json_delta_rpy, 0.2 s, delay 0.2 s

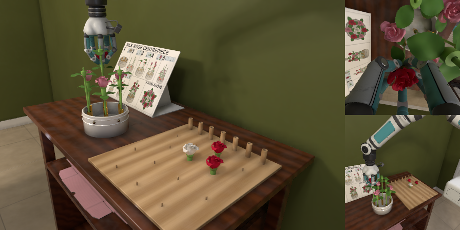R 576 405 246, 4 2 -100, -75 66 -1, 11, tips 0 -15 146, 16 -5 146, 8 12 146, -7 9 145, -11 -3 145. Base. Camera 135 -471 418, 63 69 -37, 75 -66 3

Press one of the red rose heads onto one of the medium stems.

{"arm": {"position": {"x": 0.5, "y": 0.1, "z": -1.4}, "rotation": {"roll": 0.2, "pitch": 0.2, "yaw": -3.9}, "grip": 0.00, "thumb": {"thumb_x": 0.0, "thumb_y": -2.1, "thumb_z": 1.1}, "index": {"index_x": 3.6, "index_y": -0.4, "index_z": 1.8}, "middle": {"middle_x": 1.8, "middle_y": 2.1, "middle_z": 2.0}, "ring": {"ring_x": -1.0, "ring_y": 2.0, "ring_z": 1.0}, "little": {"little_x": -3.2, "little_y": -0.2, "little_z": 1.2}}}
